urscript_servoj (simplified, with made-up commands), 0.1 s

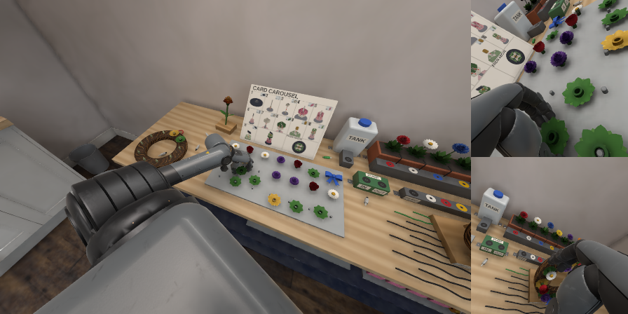R joints 29 79 2 127 74 -93 43, 520 -312 419, 0 0 -100, 100 0 0, 96, tips 17 -13 122, 29 106 123, 6 107 125, -18 107 121. L joints -21 46 -3 121 48 -54 -10, 437 346 27, 0 1 -100, -90 43 0, 50, tips 16 -13 124, 27 -79 125, 6 -80 124, -13 -41 62. Torso joints 718. Base. Head 45 50. Camera 105 54 649, 46 46 -77, 71 -71 0
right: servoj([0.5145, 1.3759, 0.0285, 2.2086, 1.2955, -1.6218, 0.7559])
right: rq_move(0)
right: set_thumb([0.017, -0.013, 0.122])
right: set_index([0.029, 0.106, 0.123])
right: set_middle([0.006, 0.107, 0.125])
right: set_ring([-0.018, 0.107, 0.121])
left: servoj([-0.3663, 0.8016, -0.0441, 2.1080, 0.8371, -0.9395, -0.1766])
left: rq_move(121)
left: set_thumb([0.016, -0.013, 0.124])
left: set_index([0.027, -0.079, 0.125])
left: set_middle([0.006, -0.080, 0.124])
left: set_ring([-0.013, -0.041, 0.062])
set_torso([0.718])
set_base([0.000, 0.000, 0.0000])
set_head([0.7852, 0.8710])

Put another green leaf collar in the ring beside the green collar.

right: servoj([0.5135, 1.3759, 0.0296, 2.2090, 1.2956, -1.6218, 0.7557])
left: servoj([-0.3711, 0.8123, -0.0275, 2.1329, 0.8456, -0.9577, -0.1634])
left: rq_move(162)
left: set_thumb([0.017, -0.016, 0.123])
left: set_index([0.027, -0.077, 0.125])
left: set_middle([0.006, -0.079, 0.124])
set_base([0.000, 0.000, -0.0002])
set_head([0.7836, 0.8710])
